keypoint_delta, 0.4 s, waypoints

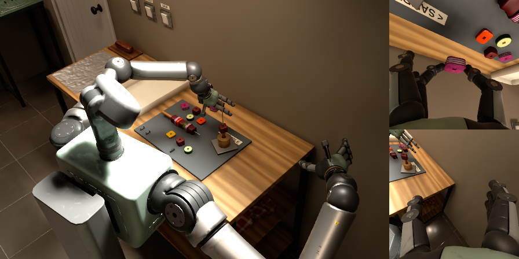R 330 931 881, 8 42 91, 94 -33 6, 126, tips 0 -75 145, 23 74 147, 0 74 147, -23 74 147. L -12 1115 1407, 24 86 45, -91 3 41, 36, tips 0 28 145, 23 -82 144, 0 -25 147, -23 -82 144. Base. Camera 1249, -6 66 75, 100 9 0

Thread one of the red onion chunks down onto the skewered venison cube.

R500500500500500500500500500 L504409499533500488499501489t500494499i500502501m500509497r500502501 B500500500
